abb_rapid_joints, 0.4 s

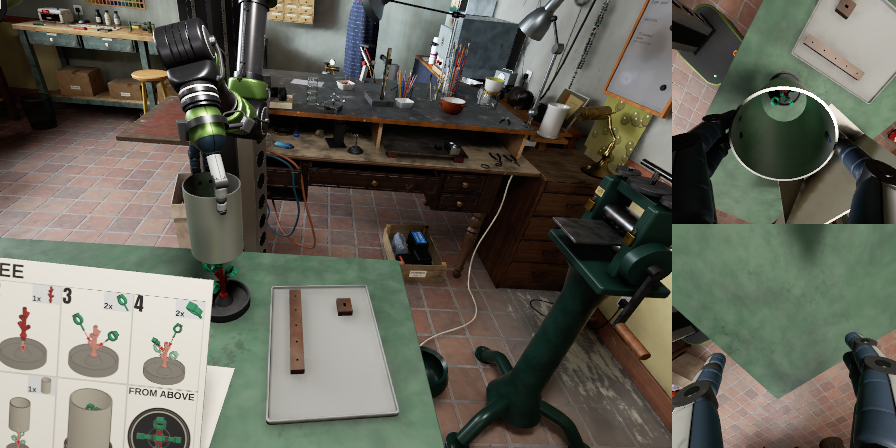R joints 0 65 13 13 -115 20, 700 -197 203, 1 0 -100, 95 -31 1, 126, tips 0 -75 146, 12 74 147, -12 74 147. L joints 8 15 117 -23 -99 -153, 541 328 290, -1 -1 -100, 70 71 -2, 91, tips 0 54 145, 12 -54 147, -12 -54 147. Torso joints 783. Base. Camera 1060 661 631, -82 -16 -56, -25 97 9
T_ROB_R: MoveAbsJ [-0.1,64.9,12.5,12.7,-115.0,19.5], vmax, fine, tool0;
T_ROB_R: g_MoveTo 126.1;
T_ROB_R: Set_thumb [0.0,-74.9,145.6];
T_ROB_R: Set_index [11.5,73.6,146.7];
T_ROB_R: Set_middle [-11.5,73.6,146.7];
T_ROB_L: MoveAbsJ [8.3,15.3,117.3,-22.6,-98.8,-152.9], vmax, fine, tool0;
T_ROB_L: g_MoveTo 91.2;
T_ROB_L: Set_thumb [0.0,54.3,145.3];
T_ROB_L: Set_index [11.5,-54.2,146.7];
T_ROB_L: Set_middle [-11.5,-53.8,146.8];
Set_torso [783.2];
Set_base [0.0,0.0,0.0];

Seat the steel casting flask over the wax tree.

T_ROB_L: MoveAbsJ [7.6,14.1,117.9,-23.1,-97.4,-153.0], vmax, fine, tool0;
T_ROB_L: g_MoveTo 76.7;
T_ROB_L: Set_thumb [0.0,17.8,141.3];
T_ROB_L: Set_index [11.5,-25.1,145.5];
T_ROB_L: Set_middle [-11.5,-23.8,144.8];
Set_base [-0.1,0.0,0.0];
